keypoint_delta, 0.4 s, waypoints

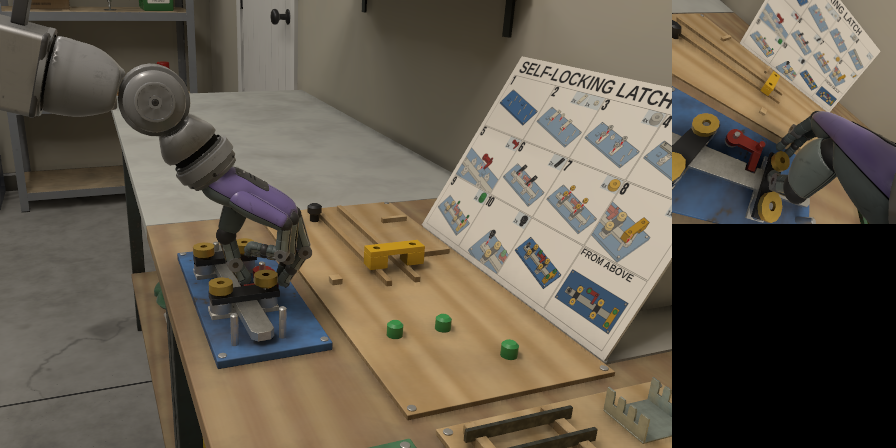R -73 328 708, -1 100 -1, 98 1 17, 29, tips 16 26 122, 24 69 123, 6 69 123, -8 31 78, -18 32 71. Base. Camera 376, 1 35 94, 100 -3 0

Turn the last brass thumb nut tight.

R500500499522500468480500533t500500500i500500500m500499500r500500500l500500500 B500500500
